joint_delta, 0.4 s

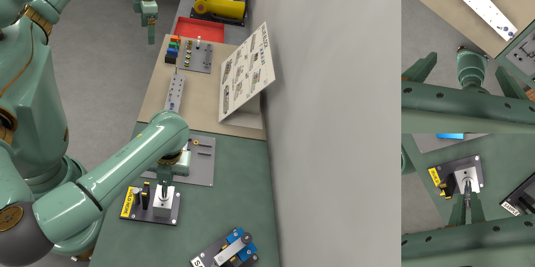R joints 126 57 -107 102 -113 113 -69, 489 -315 1036, -1 -1 -100, 97 -25 0, 11. L joints 137 46 -103 100 161 -124 106, 466 239 1146, 0 0 -100, 17 -98 0, 110. Torso joints 275. Base. Camera 447 -652 1653, 20 61 -76, 98 -16 13

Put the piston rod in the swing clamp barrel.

R449510501520489446537489 L500500500500500500500500 B500500500
